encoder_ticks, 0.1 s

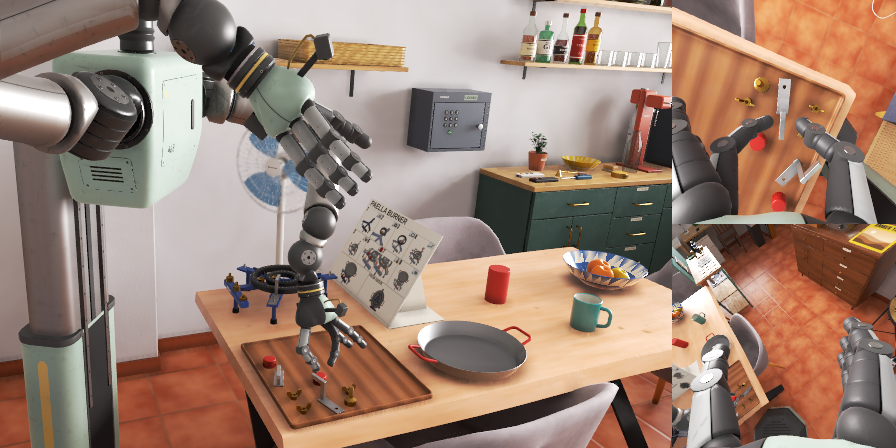R joints 52 105 -16 131 -65 4 -130, 497 -413 641, 79 9 -60, -4 -98 -19, 126, tips 0 -75 145, 23 74 147, 0 74 147, -23 74 147. L joints 76 25 -123 107 -36 -33 -153, 435 39 100, 25 -23 -94, -67 -74 1, 24, tips 0 22 145, 23 -102 129, 0 -20 146, -23 -101 130. Torso joints 887. Base. Camera 538 -1171 789, -7 95 -29, 99 10 6
2643,3237,1864,3542,1311,2096,565,126,0,-75,145,23,74,147,0,74,147,-23,74,147,2914,2333,647,3262,1643,1674,304,24,0,22,145,23,-102,129,0,-20,146,-23,-101,130,887,0,0,2048

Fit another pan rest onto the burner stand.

2643,3238,1864,3543,1311,2096,566,126,0,-75,145,23,74,147,0,74,147,-23,74,147,2911,2329,640,3256,1660,1671,278,25,0,23,144,23,-103,129,0,-21,146,-23,-103,130,887,0,0,2048
